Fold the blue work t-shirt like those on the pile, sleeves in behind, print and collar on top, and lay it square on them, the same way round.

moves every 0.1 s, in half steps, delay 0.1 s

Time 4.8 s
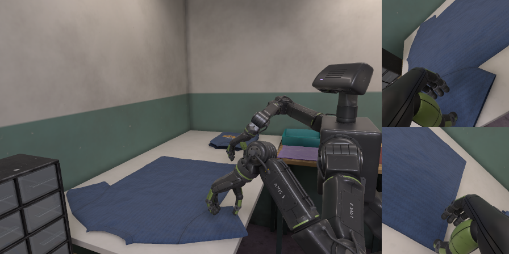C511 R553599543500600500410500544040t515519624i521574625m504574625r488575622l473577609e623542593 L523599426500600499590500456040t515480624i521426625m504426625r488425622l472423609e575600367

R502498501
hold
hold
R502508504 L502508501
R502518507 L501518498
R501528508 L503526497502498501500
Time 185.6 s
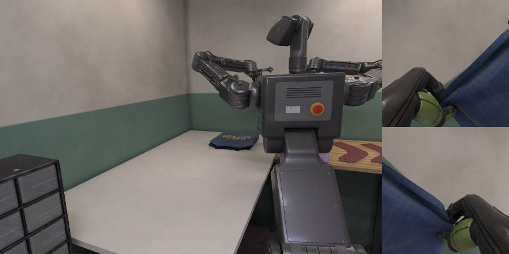C511 R658515631503582558504442582008t511538623i522560625m503561626r487555622l473556609e721502542 L603515643524582552466557425004t520469624i521448626m504451623r487453621l472411609e513482570

R486498514 L486498517
R482498516503500500500 L484498520503500500500
R479496519 L483498525
R480498522503500500500 L480498528
R478498524 L478498531501500498500
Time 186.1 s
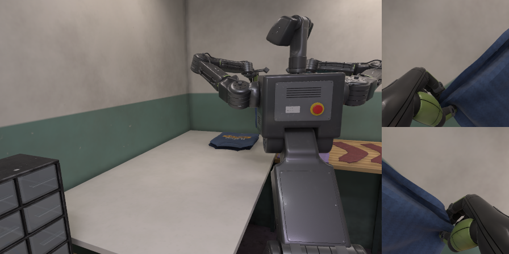C511 R653515636503581559503441580008t511538623i522560625m503561626r487555622l473556609e717502547 L599515650524581553466558426004t520469624i521448626m504451623r487453621l472411609e512483571

R477498525504502501500 L478498531
R476498527506502499500 L476498532503500500500e499506502
R473498527506500499500 L475498534504500498500e500504503
R472498529 L475496537e501508506
R470498530506500499500 L473498540503500500500e502510507
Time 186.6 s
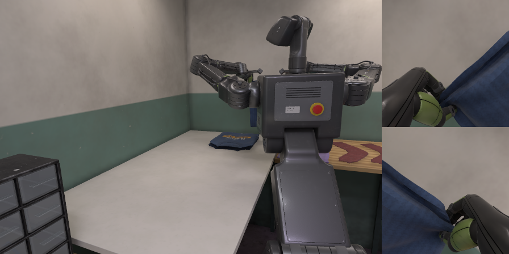C511 R647515644503578562504438578008t511538623i522560625m503561626r487555622l473556609e711503554 L593515660525580555467560427004t520469624i521448626m504451623r487453621l472411609e511485571

R469500532506500499500 L471500539503500500500e503508505
R468500533507500501500 L470498540
R468498533507502501500 L470498540504500498500
R468500533506502499500e460500527 L472498541
R468500533506500499500e463502524 L469500542504498498500
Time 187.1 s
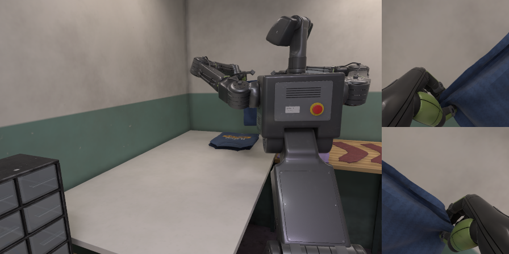C511 R638516654504575566504434575008t511538623i522560625m503561626r487555622l473556609e702504561 L585516671526578557468562429004t520469624i521448626m504451623r487453621l472411609e511487573

R468498533507500501500e459506526 L470498543
R468500533508500499500e456508526 L470502543503498500500
R466500532508500499500 L472500541504498498500
R468502530507502501500 L470502540
R468500530507502501500 L469502539503500500500
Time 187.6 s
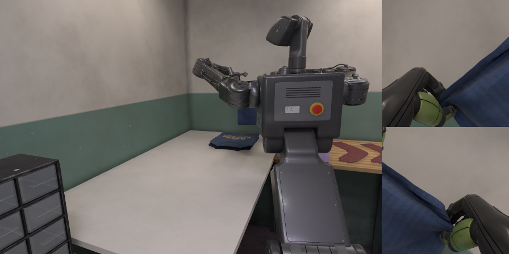C511 R628516666504571570504430571008t511538623i522561625m503561626r487555622l473556609e688505569 L576517685526577559470564430004t520469624i521448626m504451623r487453621l472411609e516489576

R466502532508500499500 L467498540506498499500
R466504532510500500500 L469502542
R464508532510500500500 L468508543504498498500
R465508531510500500500e446514516 L469502542507496498500e544518522
R467512528510502500500e447514514 L471512536e528538525
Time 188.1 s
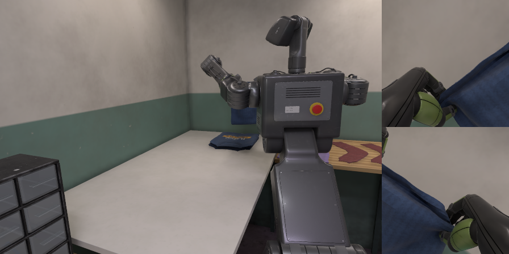C511 R618518676504566575504425566008t511538623i522561625m503561626r487555622l473556609e675509574 L567518698526573563472568432004t520469624i521448626m504451623r487453621l472411609e527487580

R470512524508502499500 L472514531503498500500e525544526
R475514518506500499500 L478516524504498498500e519542521
R484514513506500499500 L485516516e515540520
R491516508 L492514509e511536514
R497518503 L497518503e508532512
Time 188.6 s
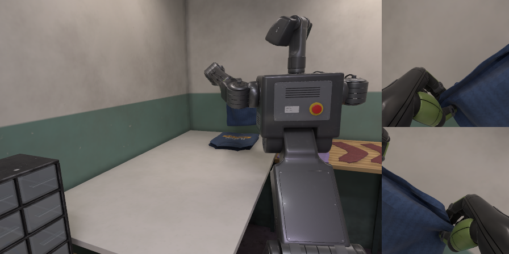C511 R612523682505562578504421562007t511538623i522561625m503561626r487555622l473556609e666513576 L561523705526572564473569433004t520469624i521448626m504451623r487453621l472411609e531497584

R499520502 L498520499e504528511
R500520500 L496522499e501530508
R498522499 L498522499
R500520497 L500522497
R503516497 L501516496
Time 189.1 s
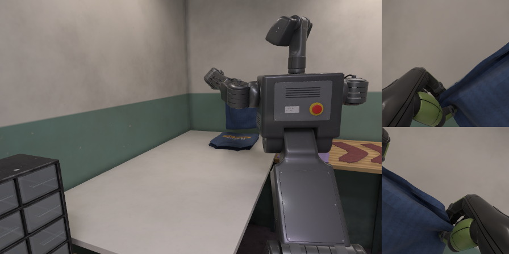C511 R611529683506562578504421562007t511538623i522561625m503561626r487555622l473556609e664517576 L560530706526572564473569433004t520469624i521448626m504451623r487453621l472411609e530502585

R503512497 L502512494
R503506497
hold
hold
hold
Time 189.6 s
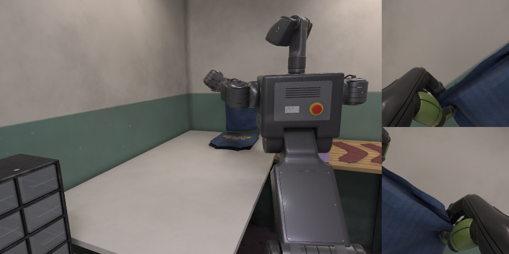C511 R611532683506562578504421562007t511538623i522561625m503561626r487555622l473556609e664518576 L560532706526572565474570433004t520469624i521448626m504451623r487453621l472411609e529504586

hold
R504496495 L503498493
L505496491
hold
R504496495
L502498494
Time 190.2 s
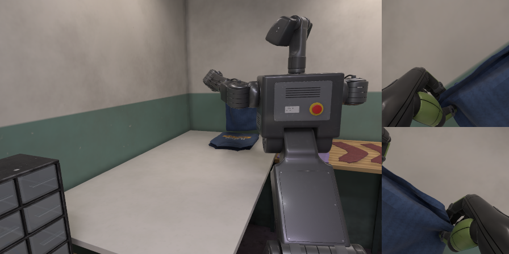C511 R611532682505562578504421562007t511538623i522561625m503561626r487555622l473556609e664518576 L561531706526572565474570433004t520469624i521448626m504451623r487453621l472411609e529504585

hold
hold
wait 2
R500496497502500501500 L501496496
R498496499 L498496496502498501500
R497498500 L497496497503496500500
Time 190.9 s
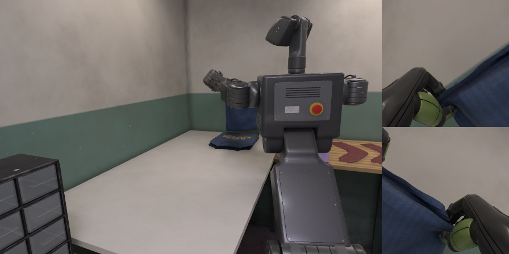C511 R611531683505561579504421561007t511538623i522561625m503561626r487555622l473556609e664518576 L560531706525572565474570433004t520469624i521448626m504451623r487453621l472411609e529504585

R496498502 L494496498504494498500
R493496502 L493494499504492498500
R493496502 L492494501504492498500
R492496504 L494494501506494499500
R493496505502498501500 L493494499506492499500
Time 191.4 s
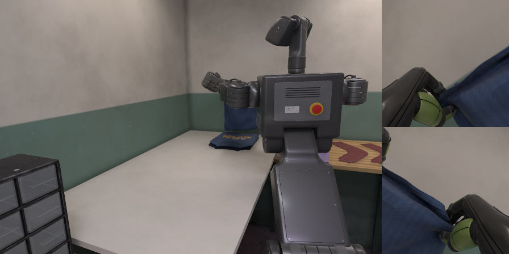C511 R608531684505561579504421561007t511538623i522561625m503561626r487555622l473556609e660519576 L558531708522569569479572434004t520469624i521448626m504451624r487453621l472411609e526507585

R492496504 L492494501506492499500
R492498504 L492496501506494499500
R493498502 L493494499504494498500
R496496502 L494494498503494500500
R496496499 L497494497503496500500
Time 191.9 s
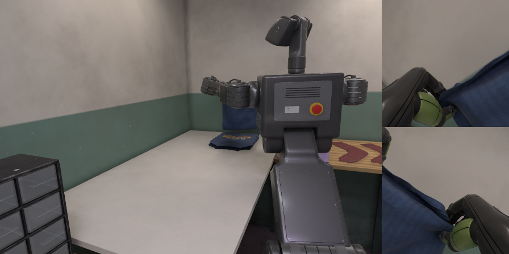C511 R606531686504561579504421561007t511538623i522561625m503561626r487555622l473556609e657519576 L555530709519567572483575435004t520469624i521448626m504451624r487453621l472411609e524512585

R498496499 L498496496503496500500
R501498498
hold
L502496494
hold
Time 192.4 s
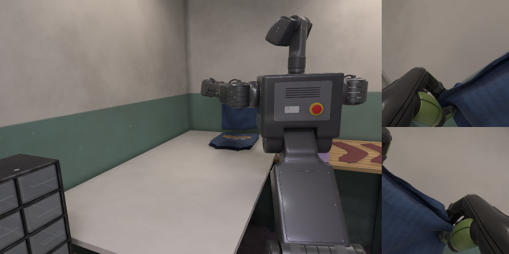C511 R605531687504561579504421561007t511538623i522561625m503561626r487555622l473556609e655519576 L554530710517566573485575436004t520469624i521448626m504451624r487453621l472411609e524514585

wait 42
R504500495 L502500494
R502504494498500499500 L502506494
R502506494 L502510494498500499500
R502508494 L502510494
R502512494 L503510493499500502500
